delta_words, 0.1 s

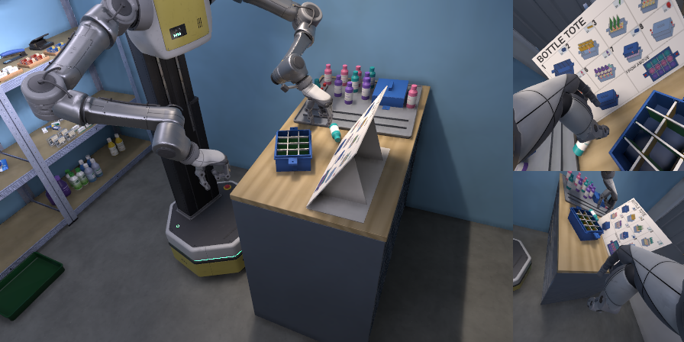R -200 719 866, 0 100 0, 88 0 48, 31, tips 13 18 134, 16 83 135, 7 47 80, -11 44 71. L 163 746 1196, 1 100 -3, -88 2 47, 28, tips 14 -20 134, 17 -82 136, 7 -47 80, -11 -43 71. Base. Camera 1700, -7 62 78, 99 11 0

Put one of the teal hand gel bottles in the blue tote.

R right 0t500500500i500500500m500500500r500500500 L right 26 down 28 away 34 ccw 8 open 1t500501500i500500501m500500499r500500500 B500500500
